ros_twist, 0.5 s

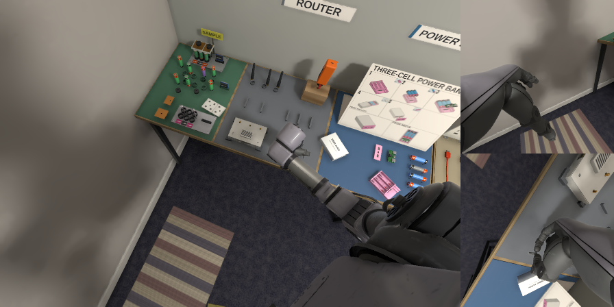R 246 -477 65, -64 -51 -57, 67 0 -74, 0, tips 15 36 108, 22 54 109, 5 43 71, -11 41 62, -27 38 57. L 195 293 218, 22 -20 -96, -89 -45 -11, 96, tips 15 12 123, 26 -105 124, 5 -106 125, -16 -106 122, -40 -102 103. Base. Camera 202 -37 909, 27 -24 -93, -66 -75 0

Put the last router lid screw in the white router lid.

right_twist: {linear: {x: 0.106, y: 0.040, z: -0.002}, angular: {x: -0.51, y: -0.37, z: -0.35}}
right_gripper: {position: 0.000}
right_thumb: {thumb_x: 0.000, thumb_y: 0.000, thumb_z: 0.000}
right_index: {index_x: 0.000, index_y: 0.000, index_z: 0.000}
right_middle: {middle_x: 0.000, middle_y: 0.000, middle_z: 0.000}
right_ring: {ring_x: 0.000, ring_y: 0.000, ring_z: 0.000}
right_little: {little_x: 0.000, little_y: 0.000, little_z: 0.000}
left_twist: {linear: {x: 0.000, y: 0.000, z: 0.000}, angular: {x: 0.00, y: 0.00, z: 0.00}}
left_gripper: {position: 0.096}
left_thumb: {thumb_x: 0.000, thumb_y: 0.000, thumb_z: 0.000}
left_index: {index_x: 0.000, index_y: 0.000, index_z: 0.000}
left_middle: {middle_x: 0.000, middle_y: 0.000, middle_z: 0.000}
left_ring: {ring_x: 0.000, ring_y: 0.000, ring_z: 0.000}
left_little: {little_x: 0.000, little_y: 0.000, little_z: 0.000}
cmd_vel: {linear: {x: 0.000, y: 0.000}, angular: {z: 0.000}}
